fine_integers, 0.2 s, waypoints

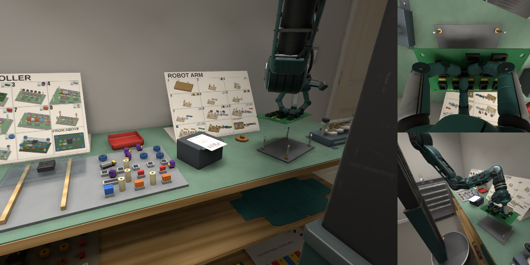R 384 -386 138, 0 0 -100, 28 96 0, 17, tips 0 -16 135, 15 9 136, -15 9 137. Base. Camera -167 290 365, 83 -43 -36, -45 -89 3
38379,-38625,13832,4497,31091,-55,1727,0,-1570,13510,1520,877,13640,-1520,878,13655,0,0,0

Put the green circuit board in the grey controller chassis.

37410,-38926,12320,4480,30971,-24,265,0,30,12323,-886,-526,11238,881,-523,11253,12,0,-1
